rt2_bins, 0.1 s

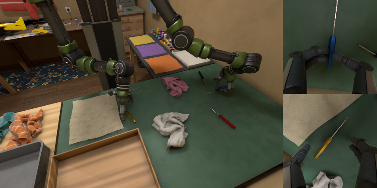R 392 46 42, -5 5 -100, -89 45 7, 104, tips 0 -61 146, 12 60 147, -12 60 147. L 391 650 34, 0 0 -100, -99 -17 0, 8, tips 0 14 129, 12 -11 130, -12 -11 130. Base. Camera 857 31 600, -70 15 -70, 25 97 -4

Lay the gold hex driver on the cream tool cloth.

0 130 129 128 128 127 142 43 128 128 128 128 128 128 128 128 128 128 128 128 128 128 128 255 128 128 128 128 128 128 128 128 128 128 128 128
